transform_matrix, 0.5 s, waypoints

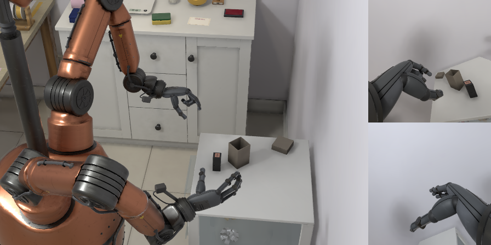R 497 -72 305, 28 95 17, 92 -31 22, 81, tips 13 -10 103, 18 89 104, 3 90 105, -11 90 102. L 375 347 172, 55 -30 -78, -83 -32 -46, 28, tips 12 -11 105, 13 -67 105, 5 -37 62, -8 -34 56. Camera 556 -1124 1336, -11 77 -63, 99 12 -2
right matrix: -0.260 0.925 0.277 0.497 -0.093 -0.310 0.946 -0.072 0.961 0.221 0.166 0.305; gripper: 0.081; thumb: 0.013 -0.010 0.103; index: 0.018 0.089 0.104; middle: 0.003 0.090 0.105; ring: -0.011 0.090 0.102
left matrix: 0.109 -0.827 0.551 0.375 -0.898 -0.320 -0.302 0.347 0.426 -0.462 -0.778 0.172; gripper: 0.028; thumb: 0.012 -0.011 0.105; index: 0.013 -0.067 0.105; middle: 0.005 -0.037 0.062; ring: -0.008 -0.034 0.056

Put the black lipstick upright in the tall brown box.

right matrix: -0.260 0.925 0.277 0.497 -0.093 -0.310 0.946 -0.072 0.961 0.221 0.167 0.305
left matrix: 0.003 -0.980 0.201 0.455 -0.999 0.006 0.044 0.259 -0.045 -0.201 -0.979 0.103; thumb: 0.013 -0.011 0.104
